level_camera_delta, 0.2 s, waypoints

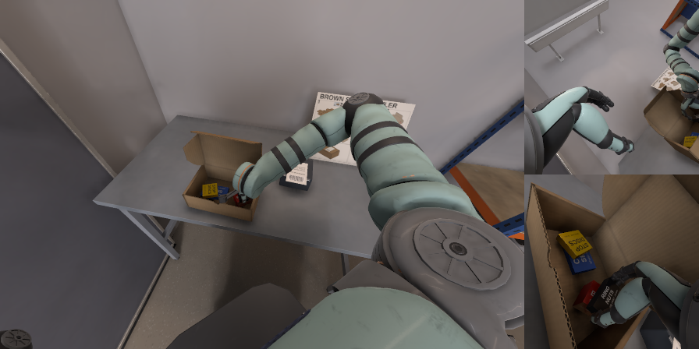R -45 508 366, 3 100 1, -29 0 96, 59, tips 13 3 104, 18 75 106, 4 75 105. L -397 202 156, 40 70 59, -38 72 -59, 65, tips 12 0 105, 18 -78 105, 4 -78 105. Base. Head -30 43. Camera 569, 4 75 66, 100 -5 0

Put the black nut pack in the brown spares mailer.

R500500499500500500511t500493500i500507500m500506500 L500500500500500500499t499499500i500500500m500499500 B499500500
